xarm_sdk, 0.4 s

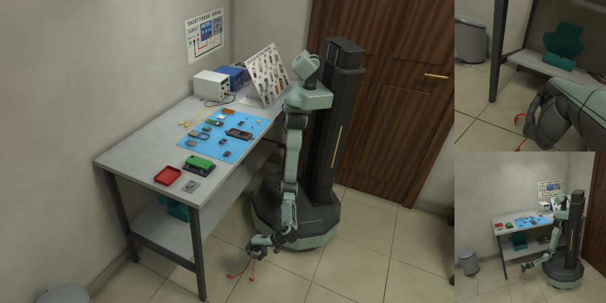R 406 420 260, 29 15 -94, 70 -71 11, 0, tips 23 47 129, 26 62 131, 8 54 76, -13 52 67. Base. Camera 706 1368 1668, -14 -80 -59, -98 18 -1
arm.set_servo_cartesian([406.2, 419.6, 260.5, 173.5, -18.2, 46.7])
arm.set_gripper_position(0)
arm.move_thumb(22.6, 46.9, 129.4)
arm.move_index(25.5, 62.4, 130.8)
arm.move_middle(8.2, 54.1, 75.6)
arm.move_ring(-13.4, 52.0, 67.4)
base.move(0.0, 0.0, 0.0)

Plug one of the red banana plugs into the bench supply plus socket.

arm.set_servo_cartesian([406.2, 419.6, 298.6, 173.5, -18.2, 46.7])
arm.move_thumb(24.3, 62.0, 119.6)
arm.move_index(28.1, 48.0, 121.1)
arm.move_middle(8.1, 53.8, 76.3)
arm.move_ring(-13.4, 52.1, 67.4)
